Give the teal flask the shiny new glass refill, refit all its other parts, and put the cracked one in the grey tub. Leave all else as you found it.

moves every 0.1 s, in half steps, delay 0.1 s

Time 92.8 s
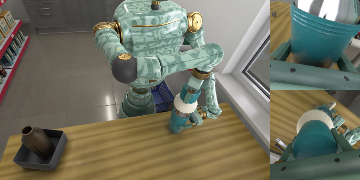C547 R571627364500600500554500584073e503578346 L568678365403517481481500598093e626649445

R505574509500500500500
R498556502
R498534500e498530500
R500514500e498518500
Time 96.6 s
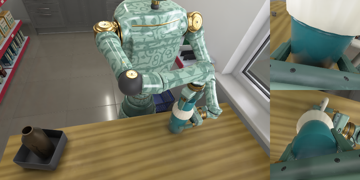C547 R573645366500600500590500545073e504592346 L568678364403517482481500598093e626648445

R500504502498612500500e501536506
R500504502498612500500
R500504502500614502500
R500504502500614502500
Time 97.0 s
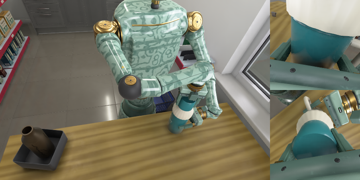C547 R573645366501600500594499467073e504599347 L568678365403517482481500598093e626648444

R500504502500614502500e502508502
R498504504500614502500e502498500
R498504502500614502500e502498500
R498504502500614502500e502502500
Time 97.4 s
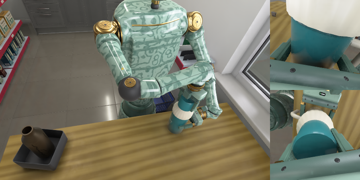C547 R573645366501600500541499409073e504600347 L568678365403517482482500598093e626648444

R498504502500614502500e504500500
R500504504500614502500e502496500
R500504504502614502500
R500504504502612502500e504502502
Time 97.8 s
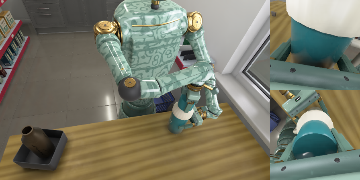C547 R573645366501600499462500407073e504600347 L568678365403517482482500598093e626648444

R498504504502612502500e502498500
R498504504502614502500e502498500
R500504504502614502500e502506502
R500504504502614502500e502506502
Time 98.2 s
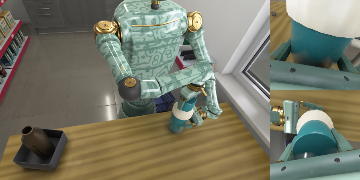C547 R573645366501600499407500462073e504600347 L568678365403517482482500598093e626648444

R500504504502614500500e502504502
R500504504502614500500e498502500
R500504504502614500500e498502500
R500504504502614500500e500504500
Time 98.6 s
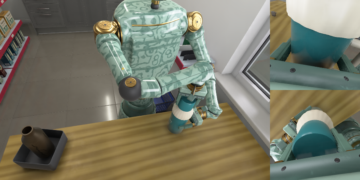C547 R573646366500600498409501541073e504599347 L568678365403518482482500598093e626648444

R500504504502614500500e502506502
R500504504502612498500e500512502
R500504504502612498500
R502504502502614498500
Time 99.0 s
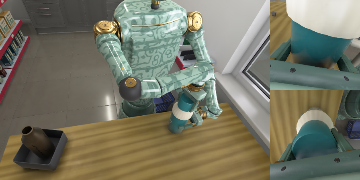C547 R573646366500600499457501590073e504600347 L568678365403518482481500598093e626648444

R502504502500610498500
R502502504500596498500
R500504504500576498522e499532510
R502504502500544498500
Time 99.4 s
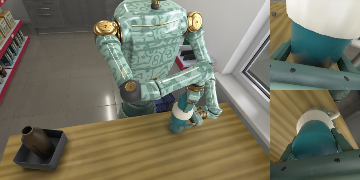C547 R573646366500600500533501594076e505606349 L568678365403517482481500598093e626648445

hold
R500500502
R498498502500496500500
R498498500500474500500
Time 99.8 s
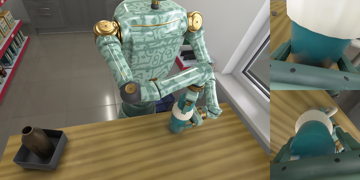C547 R573646366500600500539500592095e505608350 L568678364403518482481499598093e626648444

R500498500502448500500
R500500500502420500500
R498500500500400500500
R498498500500392500500
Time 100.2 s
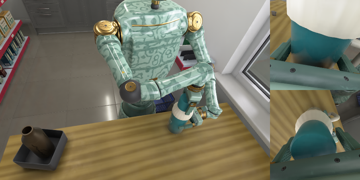C547 R573646366500600500497500600095e505605349 L568678364403518482481499598093e626648444

R500498500502392500500e497458490
R500500500502392500500
R498500500502390500500
R498498502500390500500
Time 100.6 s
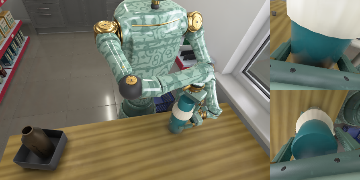C547 R573647366500600500420500560095e504595346 L568678364403518482481499598093e626648444

R498498502500392498500
R500498502502392498500
R500498500502390500500
R500498500500390500500
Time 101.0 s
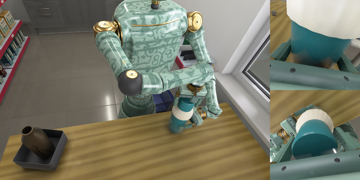C547 R573646366500600500401500486095e504589346 L568678364403518482481499598093e626648444

R498498500500390500500
R498498500502392500500
R500500500502392500500
R500500500500390500500
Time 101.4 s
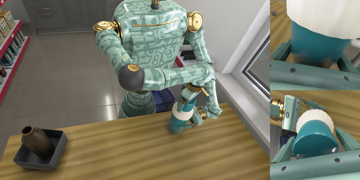C547 R573646366500600500440500420095e505583346 L568678364403518482481499598093e626648444

R500498500500390498500
R498498500502390498500e498486500
R498498500502392500500
R500498500500392500500
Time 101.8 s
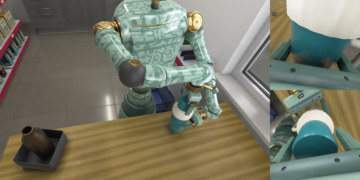C547 R573646366500600500515500401095e505579346 L568678364403518482481499598093e626648444

R500498500500390500500
R498500502502390500500
R498498502502390500500
R500498502500390500500
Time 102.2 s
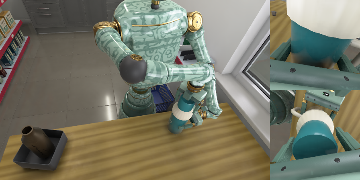C547 R573646366500600500581500441095e505575347 L568678364403518482481499598093e626648444

R500498500500390500500
R500500500502392500500
R500500500502392500500
R500498500500390500500
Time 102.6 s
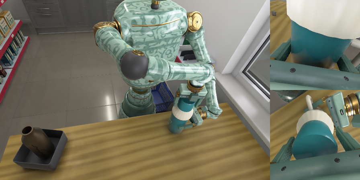C547 R573646366500600500599500515095e506572348 L568678364403518482481499598093e626648444

R500498502500390500500
R498498500502390500500
R498500500502394500500
R500498500500408500500
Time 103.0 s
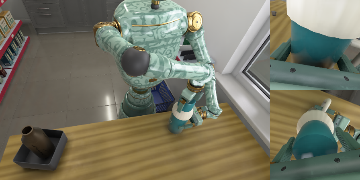C547 R573646366500600500559500581095e507569349 L568678364403518482481499598093e626648444

R500498502500428500500
R500498502500458500500
hold
hold
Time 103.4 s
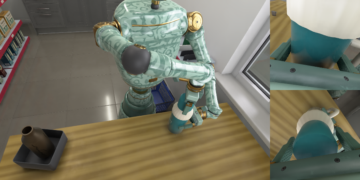C547 R573646366500600500528500596095e507568349 L568678364403518482481499598093e626648444

R500500500500500500460
R500500500500500500460
R500500502500500500460
R498500500500502500490
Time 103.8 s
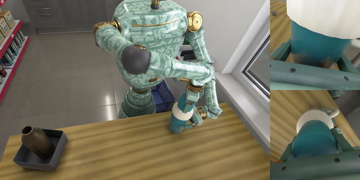C547 R573646366500600500528500596073e507568349 L568678364403518482481499598093e626648444

R498500500500502500490
R498500500500500500490
hold
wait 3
R500500500500526500506
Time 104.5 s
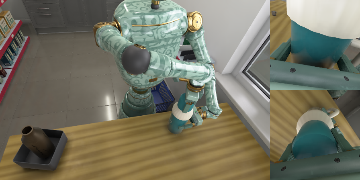C547 R573646366500600500528500596073e507568349 L568678364403518481481499598093e626648445

R500500500500556500500
R498500500500584500500e498514496
R498500500498600500500
R498500500498608500500
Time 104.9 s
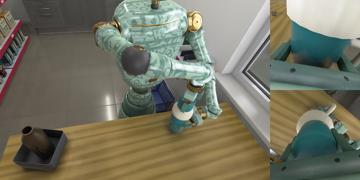C547 R573646366500600500567500575074e506570348 L568678364403518482481499598093e626648444

R500500502498610500500
R500500502498610500500
R500500500498610500500
R500500500498610500500e498518496
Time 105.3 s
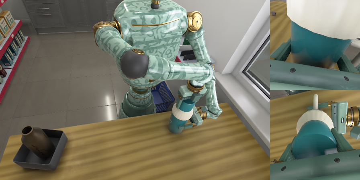C547 R573646366500600500600500505074e506572348 L568678364403518482481500598093e626648444

R500500500498610502500
R500500500498610502500
R498500502498610502500
R498500502498610502500
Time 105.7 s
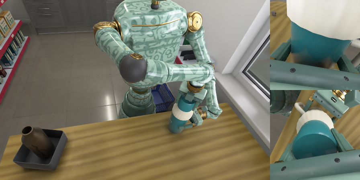C547 R574646366501600500574500433074e505576347 L568678364403517482481499598093e626648444

R498500502500610502500
R498500500500610502500e502524498
R498500502500610502500
R500500502500610502500
